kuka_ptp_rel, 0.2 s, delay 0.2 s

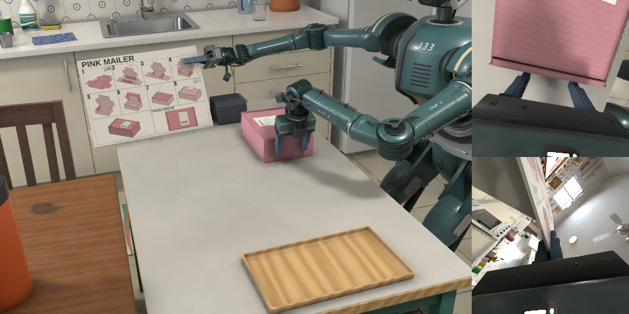R joints 76 64 -83 61 -141 -12 78, 701 -515 1018, 100 10 1, -9 86 50, 3. L joints 68 13 -69 84 75 -86 -25, 480 -39 846, -1 -32 -95, -100 0 1, 75. Torso joints 318. Base. Camera 999 1309 1515, -22 -87 -43, -96 27 -4

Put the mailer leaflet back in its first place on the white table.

R: PTP_REL {A1 -0.06, A2 0.01, A3 0.06, A4 0.03, A5 0.05, A6 0.00, A7 -0.08}
R: GRIP(1.1)
L: PTP_REL {A1 0.54, A2 -3.88, A3 -0.54, A4 -3.55, A5 -0.70, A6 0.54, A7 0.45}
